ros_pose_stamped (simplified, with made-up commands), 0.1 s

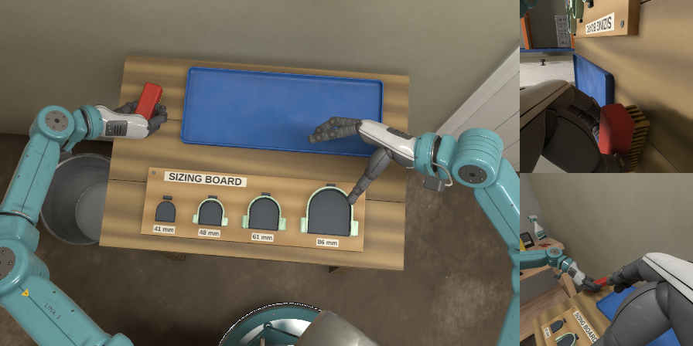R 449 -6 261, -45 68 -57, 81 58 5, 96, tips 15 -12 123, 21 106 124, 4 106 125. L 594 368 37, 69 -16 -71, 23 97 0, 30, tips 16 -23 124, 21 -68 125, 4 -68 125. Base. Camera 213 87 1221, 22 3 -98, 9 -100 -1
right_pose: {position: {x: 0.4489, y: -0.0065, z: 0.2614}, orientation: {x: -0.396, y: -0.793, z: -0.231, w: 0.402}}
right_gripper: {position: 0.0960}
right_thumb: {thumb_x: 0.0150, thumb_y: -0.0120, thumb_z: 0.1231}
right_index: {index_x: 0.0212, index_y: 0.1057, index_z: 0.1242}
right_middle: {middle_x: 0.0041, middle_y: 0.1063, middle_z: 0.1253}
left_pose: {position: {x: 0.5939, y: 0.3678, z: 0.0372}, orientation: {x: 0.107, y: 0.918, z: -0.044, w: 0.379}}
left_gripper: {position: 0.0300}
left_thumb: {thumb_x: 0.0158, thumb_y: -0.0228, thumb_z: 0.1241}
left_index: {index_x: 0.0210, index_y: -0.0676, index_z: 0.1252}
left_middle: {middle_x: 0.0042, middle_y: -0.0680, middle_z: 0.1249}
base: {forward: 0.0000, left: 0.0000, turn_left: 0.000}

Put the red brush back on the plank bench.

right_pose: {position: {x: 0.4487, y: -0.0065, z: 0.2615}, orientation: {x: -0.396, y: -0.793, z: -0.231, w: 0.402}}
right_index: {index_x: 0.0212, index_y: 0.1056, index_z: 0.1243}
left_pose: {position: {x: 0.5939, y: 0.3678, z: 0.0312}, orientation: {x: 0.107, y: 0.918, z: -0.044, w: 0.380}}
left_gripper: {position: 0.0153}
left_thumb: {thumb_x: 0.0178, thumb_y: -0.0521, thumb_z: 0.1142}
left_index: {index_x: 0.0203, index_y: -0.0488, index_z: 0.1191}
left_middle: {middle_x: 0.0041, middle_y: -0.0584, middle_z: 0.1218}
base: {forward: 0.0001, left: -0.0002, turn_left: 0.000}
